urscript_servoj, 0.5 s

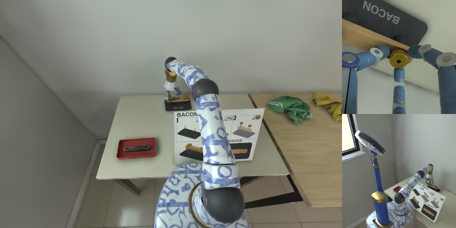R joints -1 63 29 50 -27 72 -66, 673 140 944, 0 1 -100, 0 100 1, 33, tips 0 -25 146, 21 12 146, -21 13 147. Torso joints 578. Base. Head -1 52. Camera 16 150 1595, 62 -1 -79, -1 -100 0
servoj([-0.0150, 1.0987, 0.5120, 0.8743, -0.4677, 1.2532, -1.1561])
rq_move(196)
set_thumb([0.000, -0.025, 0.146])
set_index([0.021, 0.012, 0.146])
set_middle([-0.021, 0.013, 0.147])
set_torso([0.578])
set_base([0.000, 0.000, 0.0000])
set_head([-0.0140, 0.9043])

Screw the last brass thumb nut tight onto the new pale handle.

servoj([0.0433, 1.1336, 0.6719, 0.8720, -0.6147, 1.2896, -2.1753])
set_thumb([0.000, -0.025, 0.147])
set_head([-0.0159, 0.9032])
